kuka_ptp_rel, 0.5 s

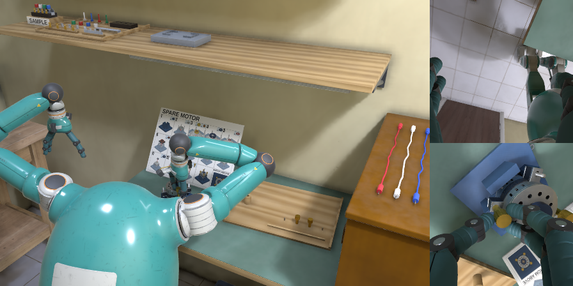R joints 107 58 -39 143 -80 105 -111, 342 -94 980, 27 14 -95, 73 62 29, 12, tips 0 -16 146, 12 13 147, -12 12 147. L joints 127 109 -56 122 -51 115 -37, 320 342 1095, 0 0 -100, 0 -100 0, 126, tips 0 75 145, 12 -74 147, -12 -74 147. Torso joints 377. Camera -834 -500 1815, 86 20 -46, 22 -98 0

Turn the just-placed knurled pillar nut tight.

R: PTP_REL {A1 2.14, A2 1.12, A3 -2.05, A4 -0.19, A5 0.56, A6 -1.98, A7 53.79}
R: GRIP(0.0)
R: SET_thumb({thumb_x 0.0, thumb_y 10.9, thumb_z -4.4})
R: SET_index({index_x 0.0, index_y -8.0, index_z -2.9})
R: SET_middle({middle_x 0.0, middle_y -5.0, middle_z -2.5})
L: PTP_REL {A1 0.18, A2 -0.04, A3 0.15, A4 -0.16, A5 0.09, A6 0.23, A7 0.05}
SET_torso({t1 -1.2})
